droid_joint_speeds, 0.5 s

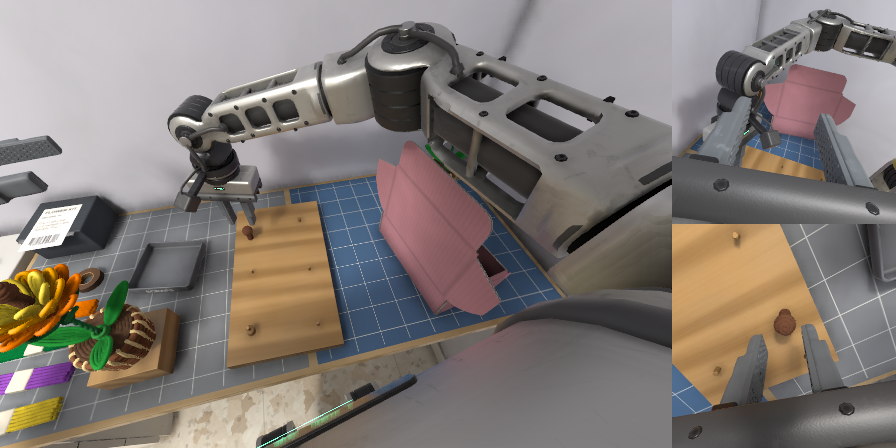R joints 90 2 -108 65 -82 74 -92, 493 24 896, 0 0 -100, 43 90 0, 31. L joints 34 57 -24 97 -32 71 -72, 429 183 1130, 1 -100 -2, -100 -1 0, 56. Torso joints 433. Base. Head -22 52. Camera 110 -29 1299, 57 -24 -78, -38 -92 0

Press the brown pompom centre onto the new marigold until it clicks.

[-0.11, -0.04, -0.04, -0.09, -0.05, -0.08, -0.03, 0.77, 0.00, 0.00, 0.00, 0.00, 0.00, 0.00, 0.00, 0.49, 0.000, 0.000, 0.000, 0.000, 0.00, 0.00]
